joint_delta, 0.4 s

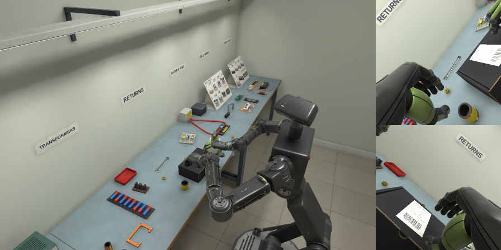R joints 55 39 -82 123 -10 -71 80, 508 -63 137, 56 10 -82, 80 19 57, 50, tips 15 15 124, 21 80 126, 4 80 125, -12 80 121, -28 82 110. L joints 68 58 -71 123 40 -56 45, 513 163 192, 32 -5 -95, -85 44 -31, 29, tips 15 -25 124, 22 -69 125, 4 -69 125, -13 -70 122, -28 -71 110. Torso joints 443. Base. Camera -27 1205 1185, 41 -75 -52, -88 -47 -1

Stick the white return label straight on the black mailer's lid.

R653697529528872643296502t500498500i500501500m500500500r500500500l500500500 L501500500500501500499499t500500500i500500500m500500500r500500500l500500500 T499 B500500500
